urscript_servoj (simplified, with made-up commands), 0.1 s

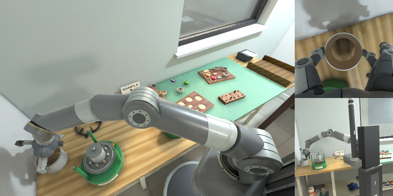R joints -28 63 16 50 -24 52 64, 740 511 100, 27 32 -91, 77 -63 1, 109, tips 0 -69 176, 30 110 168, 0 64 178, -30 110 168. Torso joints 735. Camera 184 353 767, 48 -50 -72, -74 -67 -4
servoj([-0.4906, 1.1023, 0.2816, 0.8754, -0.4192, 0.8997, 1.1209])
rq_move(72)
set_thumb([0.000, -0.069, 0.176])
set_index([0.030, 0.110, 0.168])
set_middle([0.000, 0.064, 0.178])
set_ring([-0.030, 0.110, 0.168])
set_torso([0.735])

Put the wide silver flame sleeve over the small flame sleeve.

servoj([-0.4938, 1.0518, 0.2756, 0.8616, -0.4243, 0.9748, 1.0948])
rq_move(97)
set_thumb([0.000, -0.048, 0.176])
set_index([0.030, 0.102, 0.173])
set_middle([0.000, 0.034, 0.176])
set_ring([-0.030, 0.102, 0.173])
